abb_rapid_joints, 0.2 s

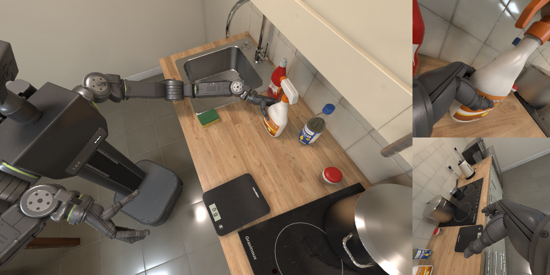R joints 125 50 -103 135 -123 71 -3, 499 -82 296, 57 72 -40, 63 -70 -35, 81, tips 13 -10 103, 18 89 104, 3 90 105, -11 90 102, -24 88 86. L joints 45 41 -11 46 95 -33 19, 719 471 95, 67 -69 -28, -72 -70 0, 49, tips 13 -9 105, 16 -71 105, 2 -71 105, -11 -71 102, -24 -68 91. Torso joints 736. Camera 716 -41 773, -29 39 -87, 90 43 -10
T_ROB_R: MoveAbsJ [124.9,50.1,-103.4,134.9,-122.9,70.7,-3.2], vmax, fine, tool0;
T_ROB_R: g_MoveTo 80.6;
T_ROB_R: Set_thumb [12.5,-10.3,103.3];
T_ROB_R: Set_index [17.8,89.0,104.3];
T_ROB_R: Set_middle [3.3,89.6,105.3];
T_ROB_R: Set_ring [-10.6,89.9,102.2];
T_ROB_R: Set_little [-23.6,87.8,85.8];
T_ROB_L: MoveAbsJ [45.2,41.0,-11.1,46.2,95.1,-32.7,18.9], vmax, fine, tool0;
T_ROB_L: g_MoveTo 49.2;
T_ROB_L: Set_thumb [12.9,-8.9,104.8];
T_ROB_L: Set_index [16.2,-70.6,105.5];
T_ROB_L: Set_middle [2.2,-70.8,105.2];
T_ROB_L: Set_ring [-10.7,-70.5,101.8];
T_ROB_L: Set_little [-24.0,-67.7,91.5];
Set_torso [735.9];

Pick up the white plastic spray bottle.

T_ROB_R: MoveAbsJ [125.0,50.4,-103.3,135.2,-122.9,70.7,-3.1], vmax, fine, tool0;
T_ROB_L: MoveAbsJ [40.7,47.6,-21.6,66.1,76.3,-24.0,53.5], vmax, fine, tool0;
T_ROB_L: g_MoveTo 34.5;
T_ROB_L: Set_thumb [17.1,-56.6,86.3];
T_ROB_L: Set_index [16.7,-43.6,99.6];
T_ROB_L: Set_middle [3.4,-56.0,102.2];
T_ROB_L: Set_ring [-9.7,-64.0,101.1];
T_ROB_L: Set_little [-22.0,-65.7,91.4];
